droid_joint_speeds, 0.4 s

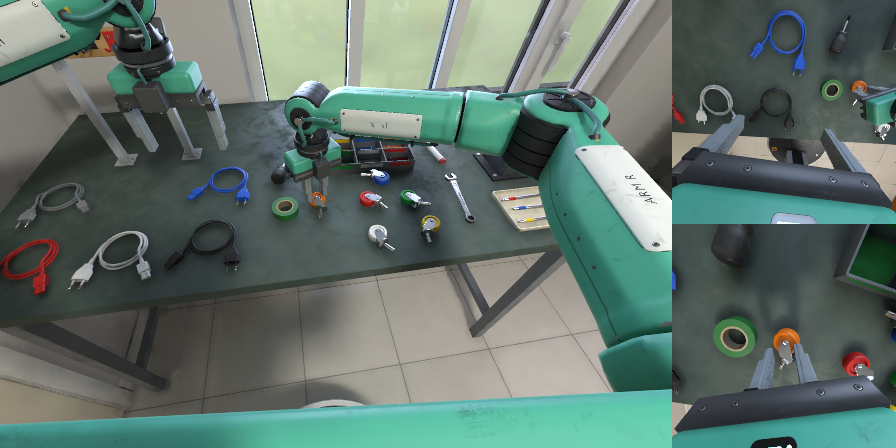R joints 91 12 -95 81 -88 85 -141, 619 23 46, -1 0 -100, 50 -87 0, 28. L joints 106 47 -88 102 -77 101 -123, 566 234 226, 0 0 -100, 0 -100 0, 110. Torso joints 527. Camera 133 -2 513, 64 -3 -77, -4 -100 0

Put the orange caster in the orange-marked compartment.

[-0.03, 0.01, -0.02, -0.02, -0.02, -0.03, -0.03, 0.74, 0.00, 0.00, 0.00, 0.00, 0.00, 0.00, 0.00, 0.00, 0.000]
